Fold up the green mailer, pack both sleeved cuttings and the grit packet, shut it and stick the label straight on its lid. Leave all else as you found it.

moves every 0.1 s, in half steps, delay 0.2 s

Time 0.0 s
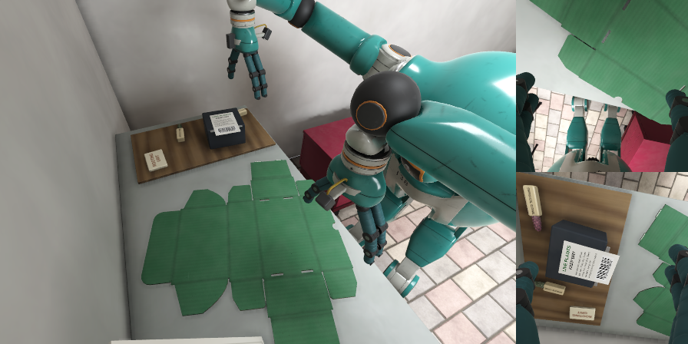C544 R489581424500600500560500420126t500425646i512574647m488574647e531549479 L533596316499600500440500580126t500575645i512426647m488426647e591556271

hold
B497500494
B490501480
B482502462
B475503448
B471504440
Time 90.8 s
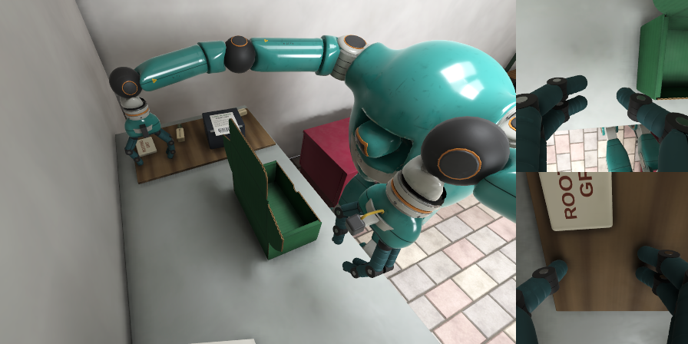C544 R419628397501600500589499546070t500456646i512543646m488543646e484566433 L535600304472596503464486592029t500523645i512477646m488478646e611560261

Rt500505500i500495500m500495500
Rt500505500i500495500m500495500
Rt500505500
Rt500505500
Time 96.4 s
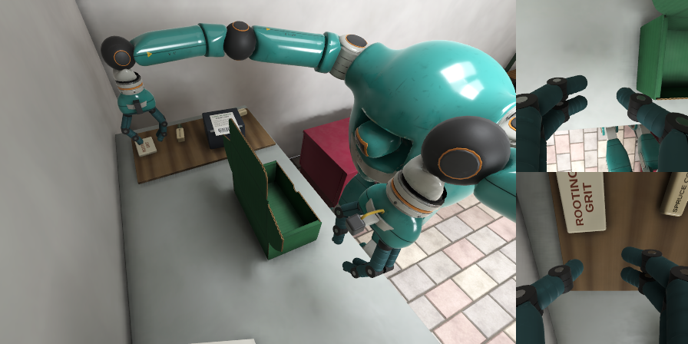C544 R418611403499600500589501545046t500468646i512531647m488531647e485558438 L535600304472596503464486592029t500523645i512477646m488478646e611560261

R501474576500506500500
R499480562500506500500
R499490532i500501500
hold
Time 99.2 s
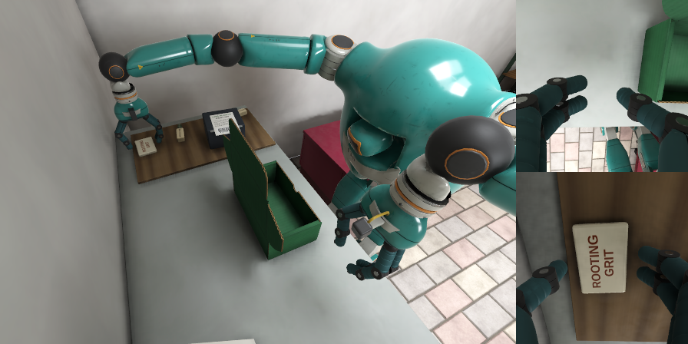C544 R406626413500600500588500548071t500455646i512544647m488544647e475566442 L536600303472596502458486590029t500523645i512477646m488478646e615560265

hold
hold
Rt500503499i500496500m500496500
Rt500504499i500495500m500495500
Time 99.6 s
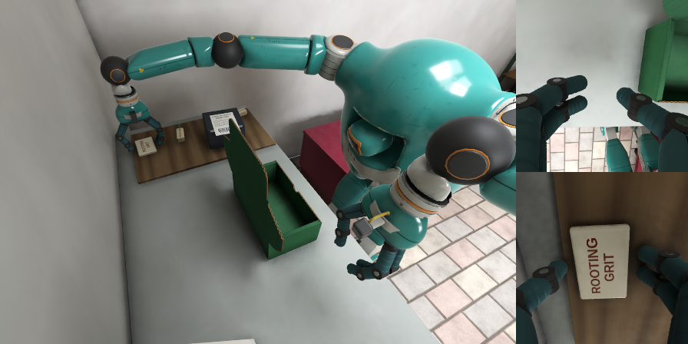C544 R406628414500600500588500548071t500455646i512543646m488543646e475567442 L536600303472596502458486590029t500523645i512477646m488478646e615560265

Rt500505499i500495500m500495500
Rt500505500i500495500m500495500
Rt500505500i500495500m500495500
Rt500505500
R496506498t500505500
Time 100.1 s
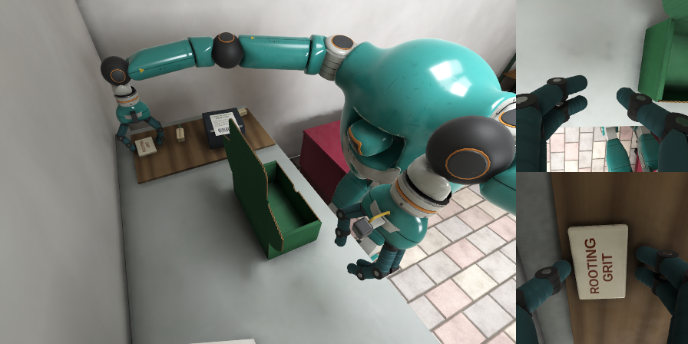C544 R406628414500600500588500548064t500460645i512542646m488542646e475567442 L536600303472596502458486590029t500523645i512477646m488478646e615560265

Rt500505500
Rt500504500
Rt500504500i500500501m500499500
Rt500505500
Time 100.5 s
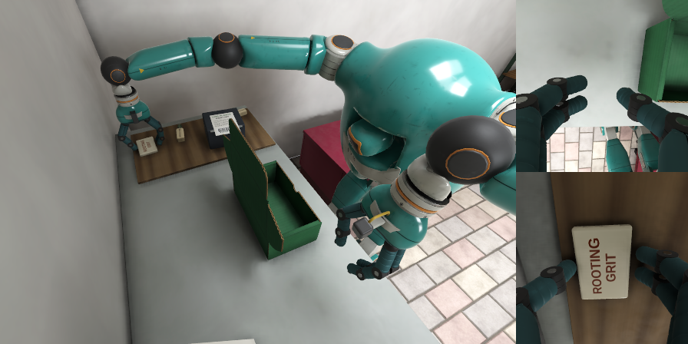C544 R406628414500600500588500548059t500466645i512541646m488542646e475567442 L536600303472596502458486590029t500523645i512477646m488478646e615560265

hold
Rt500505500
Rt500505500
Rt500501500i500499500
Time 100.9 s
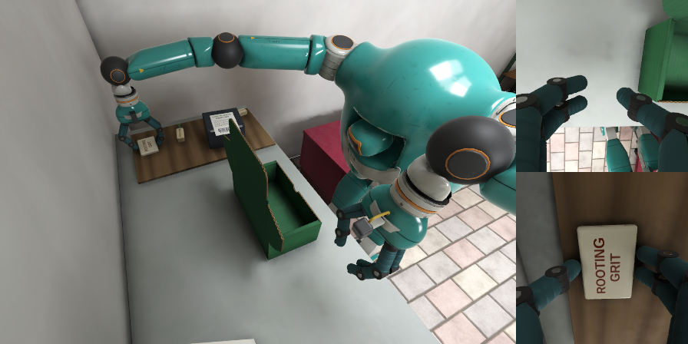C544 R406628414500600500588500548055t500470645i512542646m488542646e475567442 L536600303472596502458486590029t500523645i512477646m488478646e615560265

Rt500503499i500496500m500496500
Rt500506498i500493500m500493500
Rt500508498i500491500m500492500
hold
Rm500491500
Ri500491500
R496496498t500507498
R496480498
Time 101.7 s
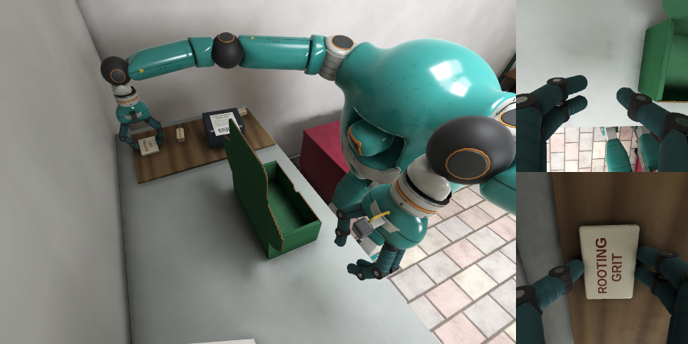C544 R406628414500600500588500548051t500473645i512542646m488541646e475567442 L536600303472596502458486590029t500523645i512477646m488478646e615560265

R498456498
R502438500
R506428503
R512426503
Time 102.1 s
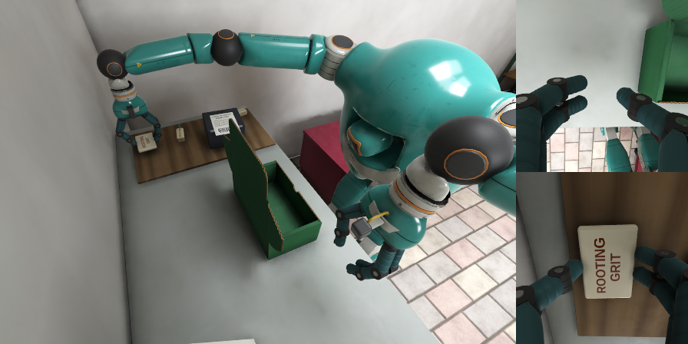C544 R406622413500600500588500548050t500472645i512540647m488539647e475565442 L536600303472596502458486590029t500523645i512477646m488478646e615560265

R526430505
R536438506
R526462505
hold
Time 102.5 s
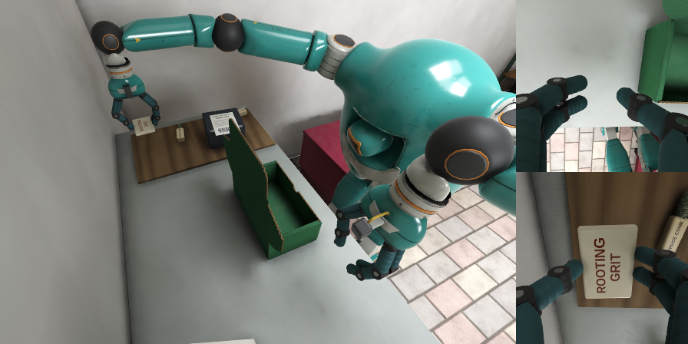C544 R410606414499600500588501548050t500472645i512540647m488539647e476556446 L536600303472596502458486590029t500523645i512477646m488478646e615560265

hold
hold
hold
hold
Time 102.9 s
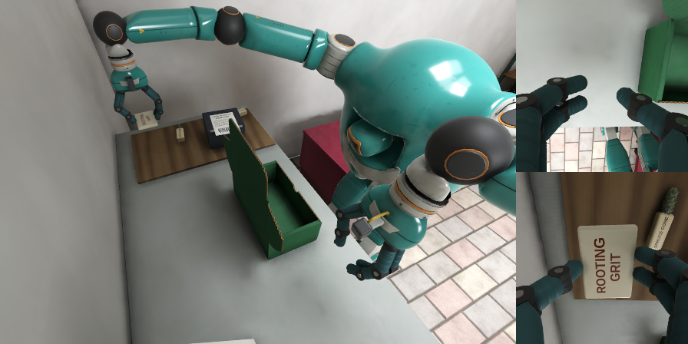C544 R412603414500600500588501548050t500472645i512540647m488539647e477553451 L536600303472596502458486590029t500523645i512477646m488478646e615560265

R531498493500490502500
R564496487502480504500
R580494486502476504500
R592494482502470504500
R609494478502464504500e525480565
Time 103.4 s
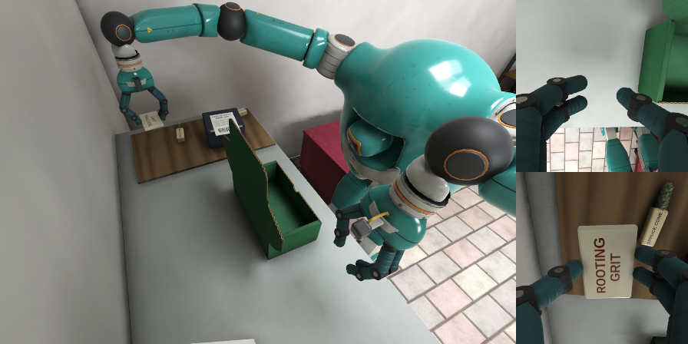C544 R418603413498600500584502554050t500472645i512540647m488539647e479551458 L536600303472596502458486590029t500523645i512477646m488478646e615560265

R617494476502462504500e526480557
R621494479502462504500e523482545
R619496479502462504500
R617494476502462504500
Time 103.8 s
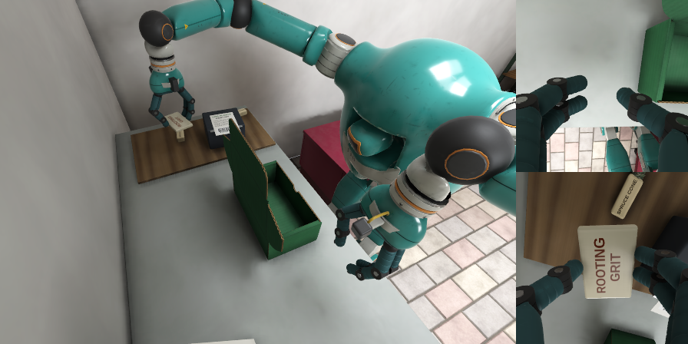C544 R437602409494600501571504570050t500472645i512540647m488539647e484547472 L536600303472596502458486590029t500523645i512477646m488478646e615560265

R619494477504462504500
R619494477504462504500
R617494474504462504500
R614494468502460504500
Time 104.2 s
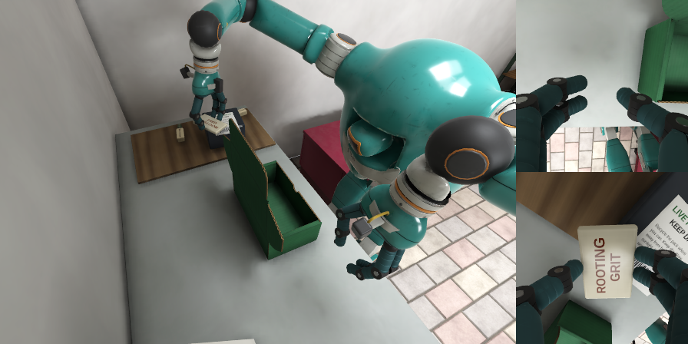C544 R465601404488599500545505589050t500472645i512540647m488539647e487545478 L536600303472596502458486590029t500523645i512477646m488478646e615560265

R597498444501458506500e486476442
R575500418503458506500e478472407
R555502397504456504500e476480385
R544504388504456504500e483488375
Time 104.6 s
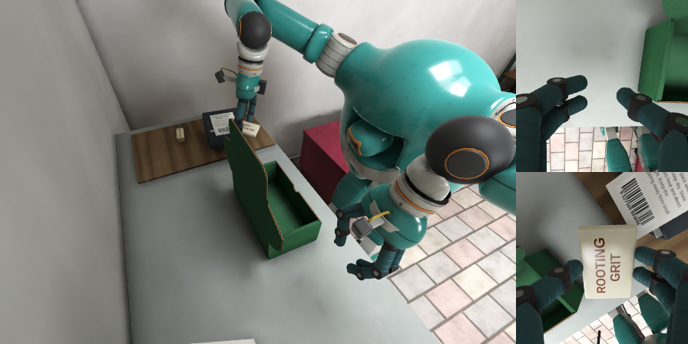C544 R489600396483599497517505598050t500472645i512540647m488539647e486541472 L536600303472596502458486590029t500523645i512477646m488478646e615560265

R538504387501458506500e491494380
R536506389501460506500e500498383
R533516395501462506500e505504394
R530534405499466506500
